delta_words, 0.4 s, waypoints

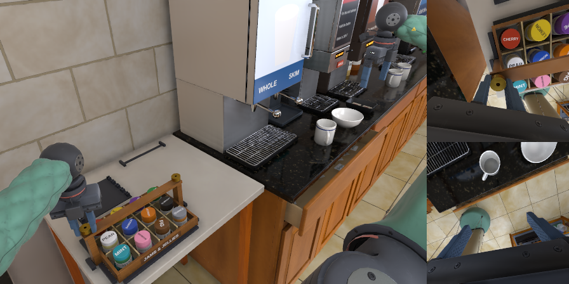R 559 388 1011, 0 100 0, 82 0 58, 110. L -337 586 526, 0 100 0, 95 0 31, 28. Base. Camera 717, -1 53 85, 100 2 0

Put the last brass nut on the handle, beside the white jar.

R right 0 L up 1 away 1 cw 7 close 27 B500500500
